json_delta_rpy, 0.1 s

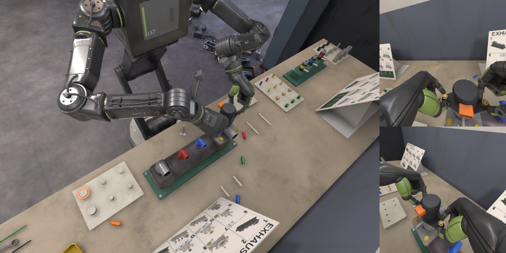R 525 -43 213, -23 38 -90, 86 51 0, 7, tips 16 32 124, 15 63 125, 7 44 68, -10 41 61, -22 40 55. L 519 59 213, 23 -38 -90, -86 -51 -1, 5, tips 15 -33 123, 16 -62 125, 6 -44 66, -9 -41 58, -22 -40 53. Base. Camera 769 -378 821, -40 35 -85, 58 81 6

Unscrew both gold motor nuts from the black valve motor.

{"right": {"grip": 0.10, "little": {"little_x": 1.0, "little_y": -1.0, "little_z": 0.1}}, "left": {"grip": 0.06}}
